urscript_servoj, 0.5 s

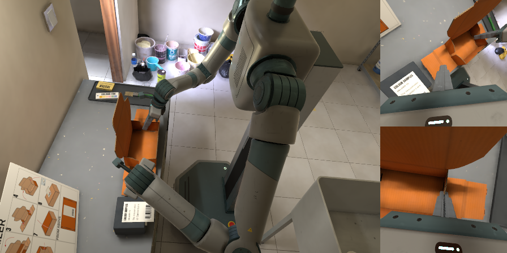R joints 11 19 -46 118 9 -94 52, 464 -79 28, 34 8 -94, 0 -100 -8, 2. L joints 6 45 -15 121 68 -85 12, 452 255 131, 11 -49 -87, -41 -81 41, 0. Torso joints 870. Base. Camera 363 722 1012, -10 -64 -76, -99 1 12
servoj([0.1894, 0.3281, -0.8070, 2.0547, 0.1553, -1.6463, 0.8991]) # right
rq_move(251) # right
servoj([0.1031, 0.7900, -0.2645, 2.1068, 1.1906, -1.4778, 0.2070]) # left
rq_move(255) # left
set_torso([0.870])
set_base([0.000, 0.000, 0.0000])

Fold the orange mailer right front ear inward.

servoj([0.1298, 0.4084, -0.7136, 2.0712, 0.3204, -1.4435, 0.8898]) # right
rq_move(255) # right
servoj([-0.0297, 0.7954, -0.1032, 2.0375, 1.2394, -1.4020, 0.4572]) # left
rq_move(254) # left
set_base([0.000, 0.000, 0.0001])
